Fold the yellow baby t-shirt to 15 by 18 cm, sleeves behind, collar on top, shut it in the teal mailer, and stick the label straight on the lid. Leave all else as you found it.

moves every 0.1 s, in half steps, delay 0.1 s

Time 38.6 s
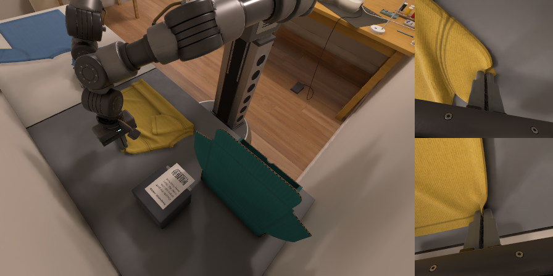C554 R418653397499600500428500430002e424554451 L446653346500600500429500430002e500555359

R498504499497500503500 L502500501498500501500
R498502499492500506500 L502494501497500505500
R500500500492500508500 L502486501494500507500
R502496501492500508500 L503478503494500507500
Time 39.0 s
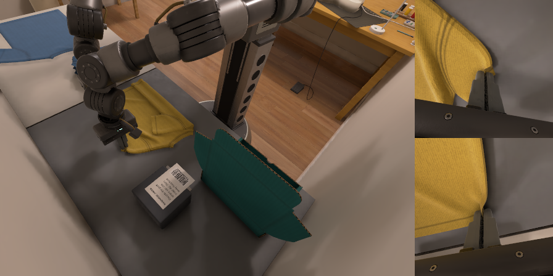C554 R418653397497600497428495430002e423553453 L447652346498600498429497430002e502554357

R501494502491500510500 L507476506494500507500
R501492502489500510500 L508474508494500507500
R503490503490500508500 L511474511494500507500
R503490503492500508500 L515472514495500505500
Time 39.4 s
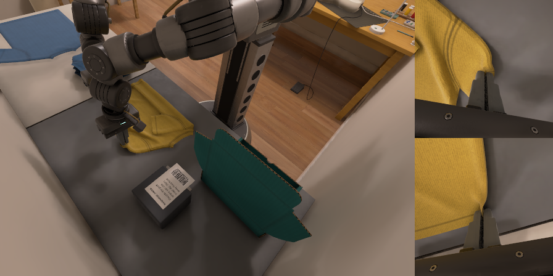C554 R419651397490599490429486431002e420551456 L448647347493600493429490430002e507549353

R505490505491500510500 L516472517495500505500
R505490505491500510500 L520474520494500507500
R507490506492500508500 L523476523494500507500
R509490506492500508500 L528478526494500507500
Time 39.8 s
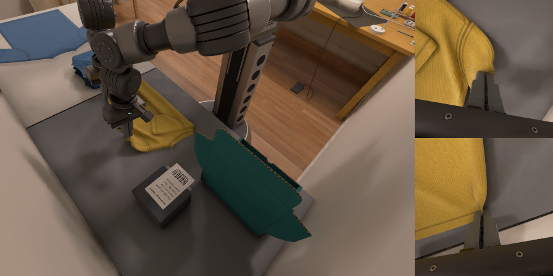C554 R420649398484597484430477432002e417548459 L452641351488599489430484431002e512543348

R508492508491500510500 L530480529495502505500
R508494508491500510500 L531482531495500505500e517480490
R508494508492500508500 L532486534494500507500e514480493
R510494509492500508500 L534490534494500507500
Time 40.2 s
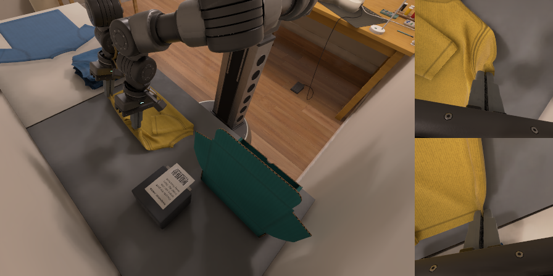C554 R421647400477595478432468434002e416547461 L458637357484597485430478432002e516539345

R510496511492500508500 L536494537495500505500
R510498509491500510500 L534498534495500505500
R508500508491500510500 L534502534492500506500
R510500509491500510500 L532506534492500506500
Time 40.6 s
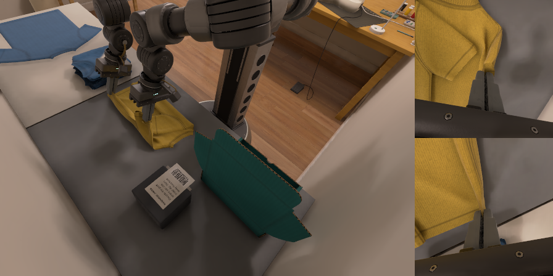C554 R423647402471592472434460436002e415546462 L466636364479596480432471433002e519537344

R508502508492500508500 L531512531494500507500
R508504508492500508500 L528516528495500505500
R506504508491500510500 L524518525495500505500
R507504506491500510500 L521520520494500507500
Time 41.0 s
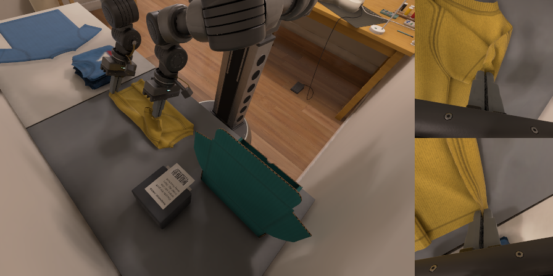C554 R425647404465588467437452439002e415547461 L472638371475594476433465434002e517539345

R505506505492500508500 L518520517492500506500e477514515
R505508503492500508500 L514522516492500506500e472514519
R501508502489500510500 L513522514492500506500
R501506502489500510500 L510524509494500507500
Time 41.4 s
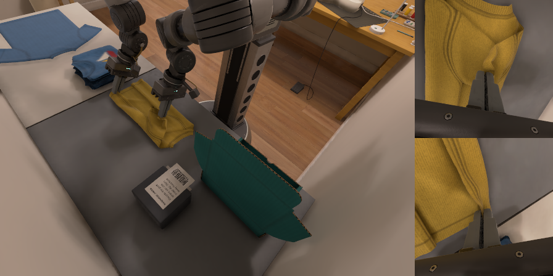C554 R426648404460583461441444442002e416549460 L476643375471591471435459436002e512542348

R503506503492500508500 L507522506494500507500
R502506501492500508500 L505520505494500507500
R500506500491500510500 L503518503492500506500
R499504502491500510500e503524495 L501516502495500505500
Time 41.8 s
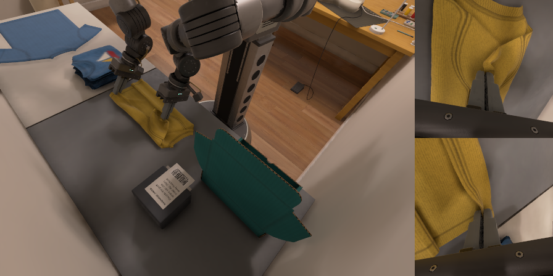C554 R426650405455577456444437446002e417552458 L477647376466588467437453438002e508547351

L499508502497500503500
hold
R501500498
hold
